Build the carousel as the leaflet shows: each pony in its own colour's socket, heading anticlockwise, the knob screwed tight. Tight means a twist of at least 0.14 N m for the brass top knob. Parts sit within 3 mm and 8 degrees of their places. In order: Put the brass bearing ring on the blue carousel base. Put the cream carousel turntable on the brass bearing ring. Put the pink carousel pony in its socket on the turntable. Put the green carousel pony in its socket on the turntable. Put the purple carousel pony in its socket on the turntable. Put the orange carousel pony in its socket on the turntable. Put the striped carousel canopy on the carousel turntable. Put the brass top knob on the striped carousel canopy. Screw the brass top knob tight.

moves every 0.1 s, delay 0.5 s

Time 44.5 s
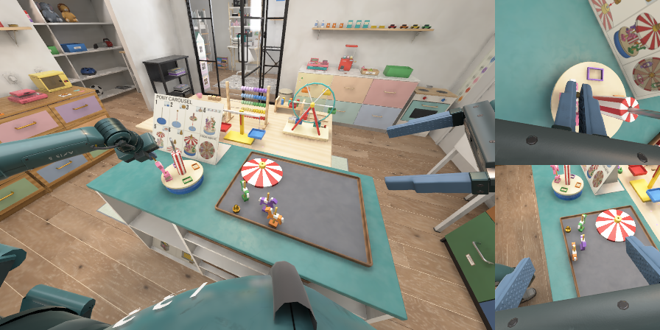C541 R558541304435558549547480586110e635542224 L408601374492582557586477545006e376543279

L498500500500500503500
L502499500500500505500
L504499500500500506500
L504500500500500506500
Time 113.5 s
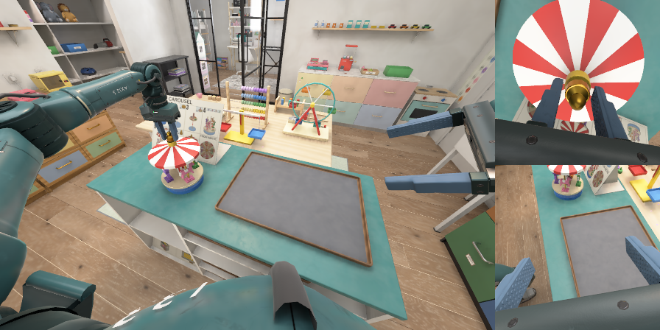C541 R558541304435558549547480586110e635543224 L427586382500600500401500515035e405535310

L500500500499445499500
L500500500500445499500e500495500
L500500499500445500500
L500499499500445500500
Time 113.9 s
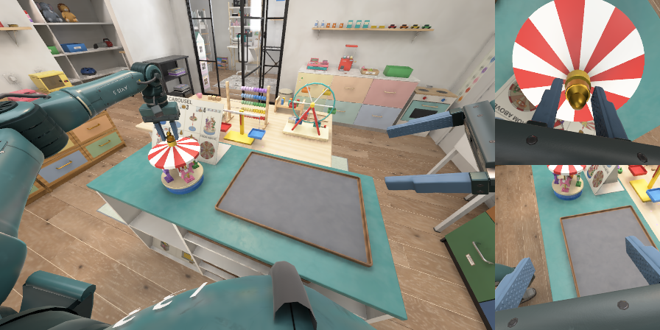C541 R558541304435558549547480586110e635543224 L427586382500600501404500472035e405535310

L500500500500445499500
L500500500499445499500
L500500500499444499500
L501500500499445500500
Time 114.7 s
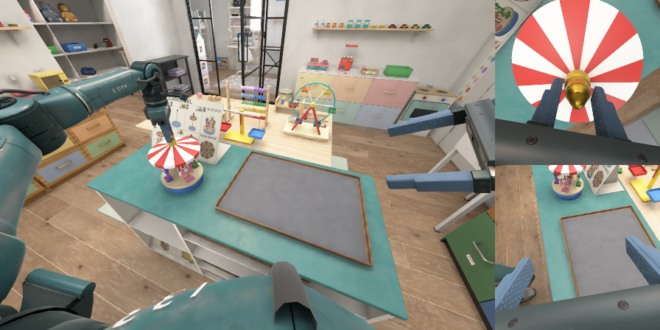C541 R558541304435558549547480586110e635543224 L427585382500600499535500406035e405534310

L501500500500445499500
L500500500500445500500
L500500500499445500500
L500500500499445500500
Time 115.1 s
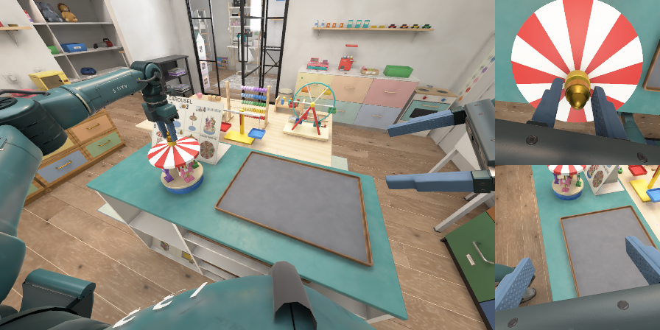C541 R558541304435558549547480586110e635543224 L427585382500600499593500463035e405534310

L500500500499445500500
L500500500500445500500
L500500500500445499500e498496499
L500500500500445499500
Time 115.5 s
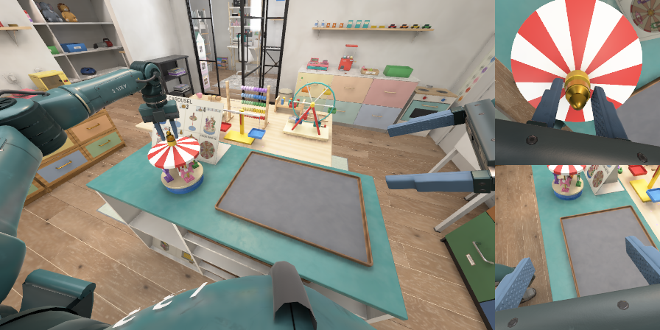C541 R558541304435558549547480586110e635543225 L427585382500600500591500542035e405534310

L500499500499445499500
L500500500499448500500
L500500500500467500500
hold
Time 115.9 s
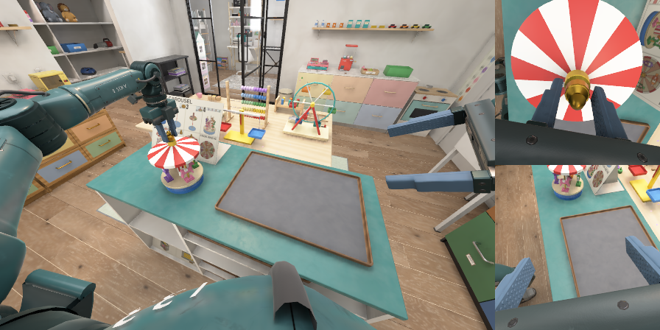C541 R558541304435558549547480586110e635543224 L427585382500600500531500595035e405534310

hold
hold
L500500500499500500479
hold
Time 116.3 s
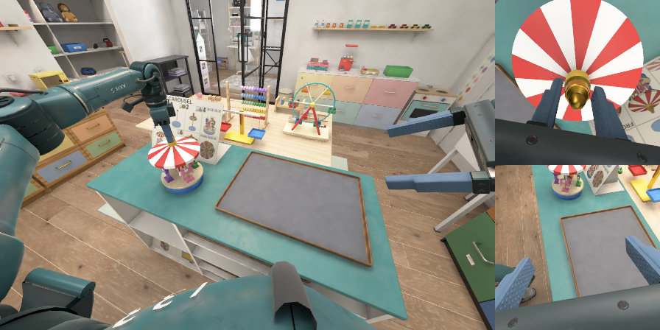C541 R558541304435558549547480586110e635543224 L427585382500600500456500590035e405533310

L500500500500500500500
hold
hold
hold
L500500500500513500500
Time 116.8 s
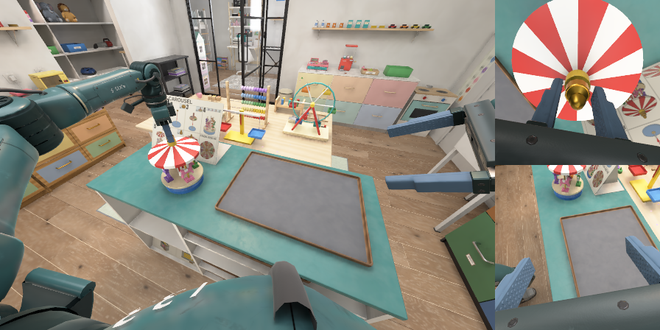C541 R558541304435558549547480586110e635543224 L427585382500600500452500588035e405533310

L500501500501534500500
L500501500501549500500
L500501500501555501500
L500501500501556501500
L500501500501555500500
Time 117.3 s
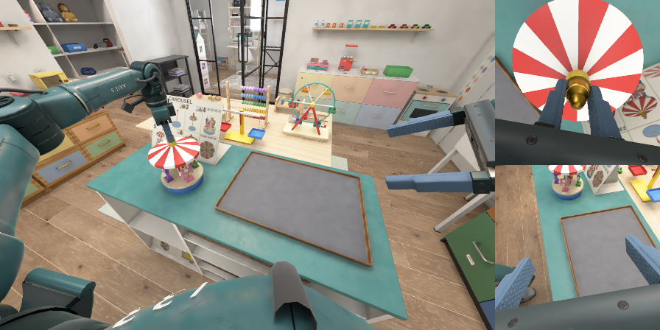C541 R558541304435558549547480586110e635543224 L427585382500600500452500588027e405533310

L500501500501555500500
L500501500501555500500
L500501500501555500500
L500501500501556500500
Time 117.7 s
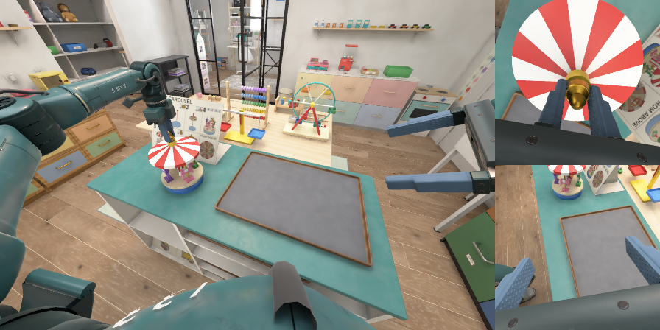C541 R558541304435558549547480586110e635543224 L427585382501600500514500599027e405534310

L500501500501556500500
L500501500501555500500e499497499
L500501500501555500500
L500501500501555500500
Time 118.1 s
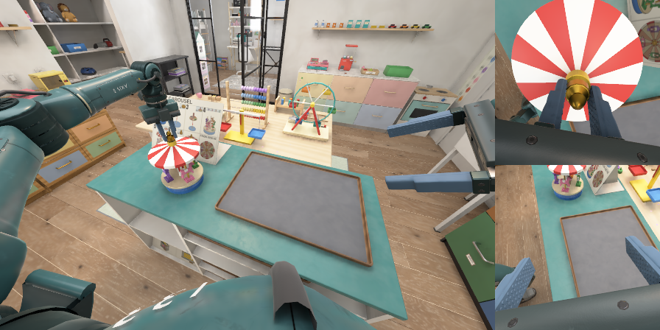C541 R558541304435558549547480586110e635543224 L427585382500600499582500557026e406534310

L500501500501555500500
L500501500501555500500
L500501500501556500500
L500501500501556500500
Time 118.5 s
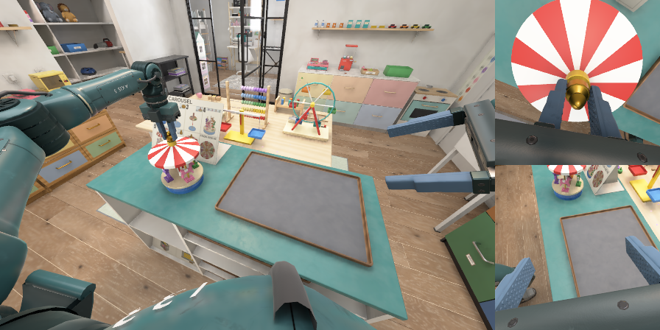C541 R558541304435558549547480586110e635543224 L427585382500600499597500478027e406534310

L500501500501555500500
L500501500501555500500
L500501500501555500500
L500501500501555500500
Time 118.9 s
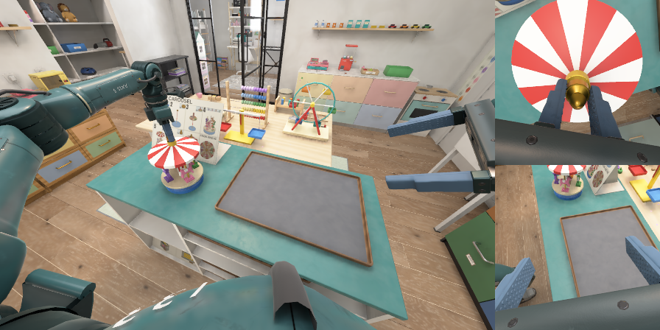C541 R558541304435558549547480586110e635543224 L427585382500600499550500413026e405534310

L500501500502555500500
L500501500502555500500
L500501500501556500500
L500501500501556500500e498498499
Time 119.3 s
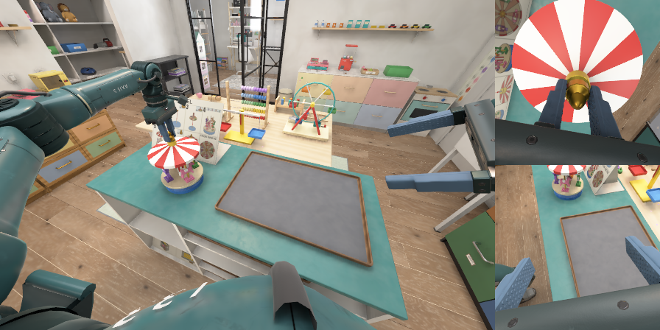C541 R558541304435558549547480586110e635543224 L427585382500600499470499405026e405535310

L500501500501543500510
L500501500500521500509
hold
hold
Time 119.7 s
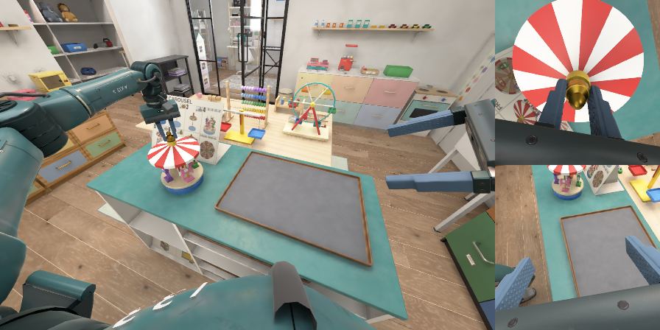C541 R558541304435558549547480586110e635543224 L427585382499600500410500457027e405535310

L500499500500488500500
L500499500500467500500
L500499500500453500500
L500500500500448500500
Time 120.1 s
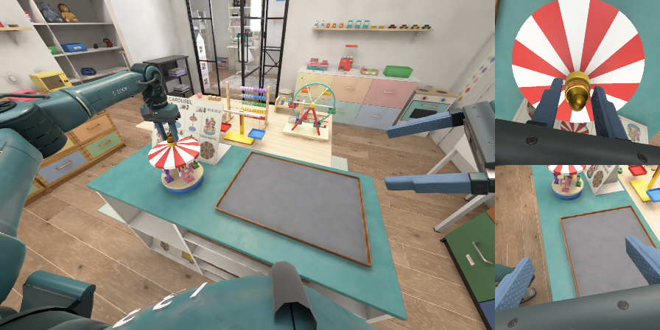C541 R558541304435558549547480586110e635543224 L427586381500600500401500516035e405535310

L499500500500448499500
L500500500500448499500
L500500500499448500500
L500500500499448500500
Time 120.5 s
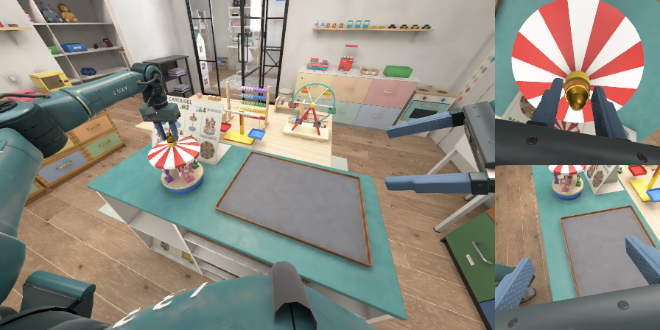C541 R558541304435558549547480586110e635543224 L427586381500600500400500494035e405535310

L500500500500448500500
L500500500500448499500e500496500
L500500500500448499500
L500500500499448500500
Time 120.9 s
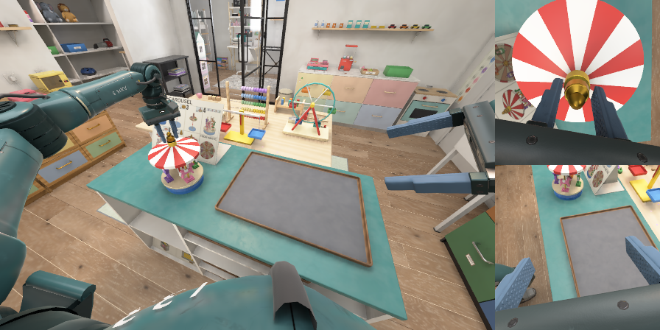C541 R558541304435558549547480586110e635543224 L427586381500600501433500426035e404535310

L500500500499448500500
L500500500500448499500
L500500500500448499500
L500500500499448500500
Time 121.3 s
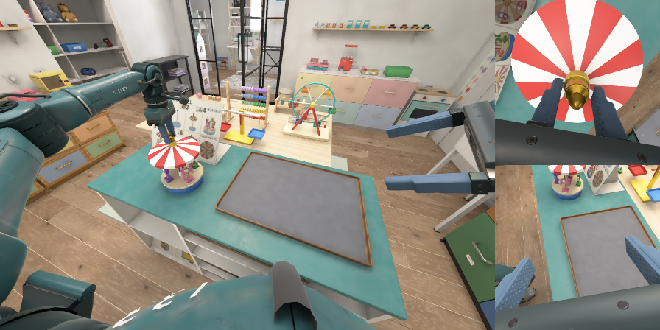C541 R558541304435558549547480586110e635543224 L427586381499600500494500400035e405535310

L501500500499448500500
L501500500500449500500
L500500500500449500500
L500500500499448499500
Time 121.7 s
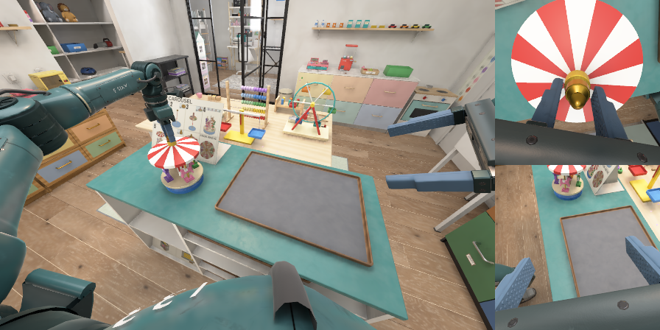C541 R558541304435558549547480586110e635543225 L427585382499600499566500425035e405534310

L500500500499448499500
L500500500500448500500
L500500500500448500500
L500500500499448500500
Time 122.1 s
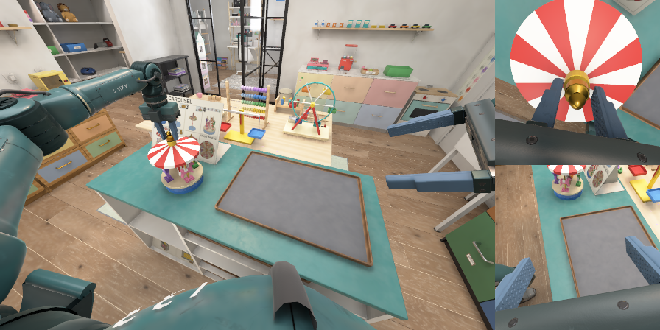C541 R558541304435558548547480586110e635543224 L427585381500600499600500502035e405534310

L500500500499448500500e500497499
L500501500499448500500
L500500500500448499500
L500500500500448499500
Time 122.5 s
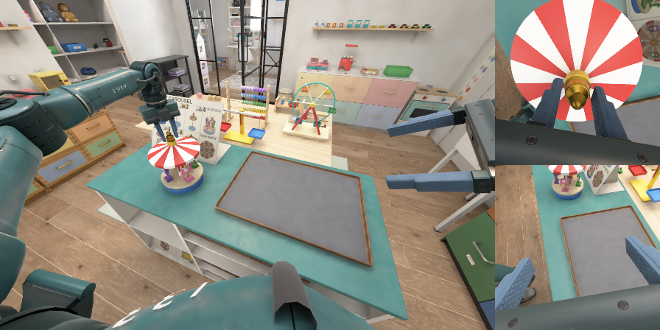C541 R558541304435558548547480586110e635543224 L427585382501600500570500572035e405534310

L500500500500460500500
L500500500500480500500
hold
hold
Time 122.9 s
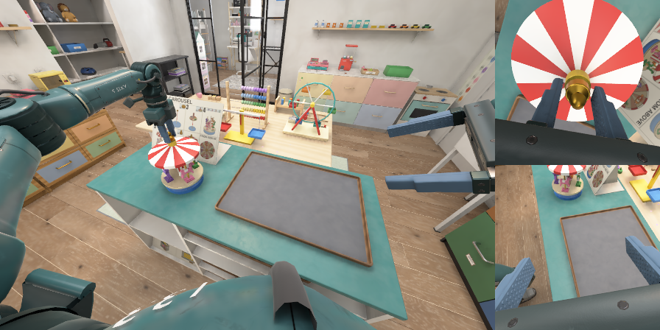C541 R558541304435558549547480586110e635543224 L427586382500600500499500600035e405534310

L500500500500500500479
hold
hold
L500500500
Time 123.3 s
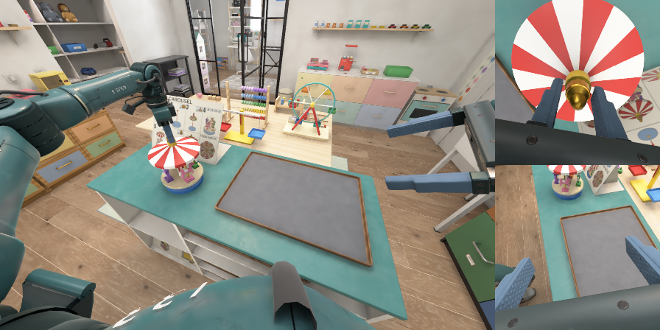C541 R558541304435558549547480586110e635543224 L427586382500600501446499584035e404534309

L500500500500504500500
L500500500500522500500
L500500500500541500500
L500500500500550501500
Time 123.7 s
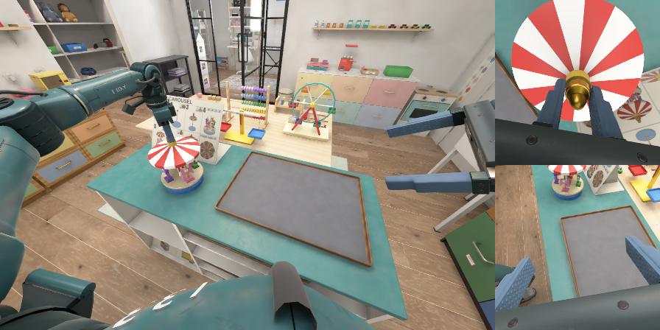C541 R558541304435558549547480586110e635543224 L427586382500600501446499584027e404534309

L500500500500552501500
L500500500501552500500
L500500500501552500500
L500500500501552501500e500496499
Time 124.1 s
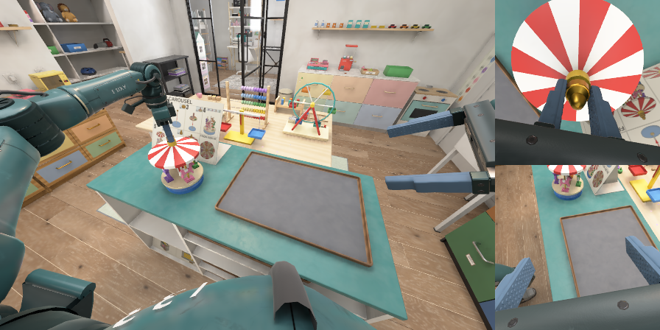C541 R558541304435558549547480586110e635543224 L427586382501600501457500591027e404534309

L500500500501553501500
L500500500501553500500
L500500500501552500500
L500500500501551500500
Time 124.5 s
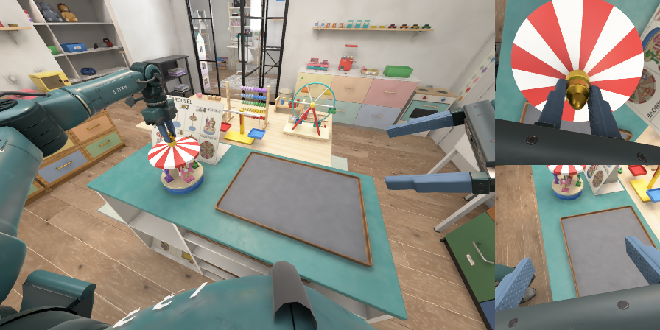C541 R558541304435558549547480586110e635543224 L427586382501600500532500595027e405535310

L500500500501552500500
L500500500501552500500
L500500500501552500500
L500500500500552500500
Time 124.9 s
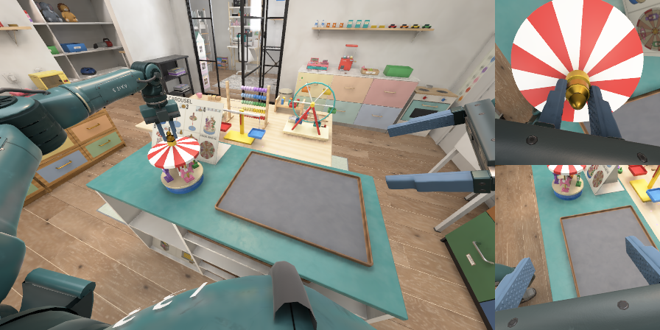C541 R558541304435558548547480586110e635543224 L427585381500600499589500545027e405534310

L500500500500552500500
L500500500501552500500
L500500500501552500500
L500500500501552501500
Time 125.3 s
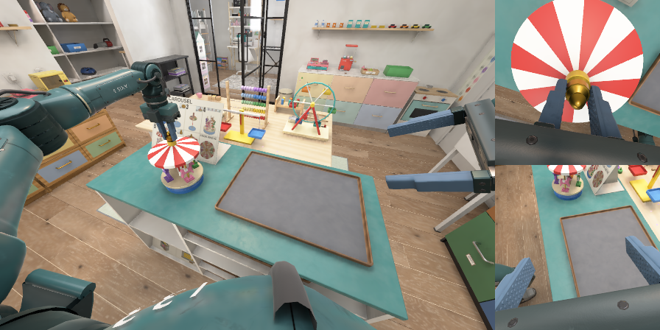C541 R558541304435558549547480586110e635543224 L427585381500600499595500470027e405534310

L500500500501552501500
L500500500501552501500
L500500500501553500500
L500500500501552500500e499497500
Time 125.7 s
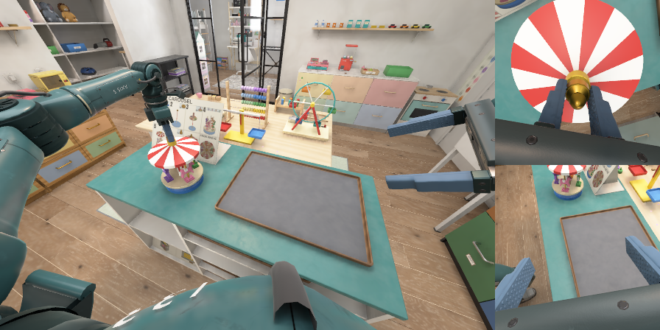C541 R558541304435558548547480586110e635543224 L427585381500600499547500412027e405535310

L500500500501552500500
L500500500501552500500
L500500500501552500500
L500500500501552500500
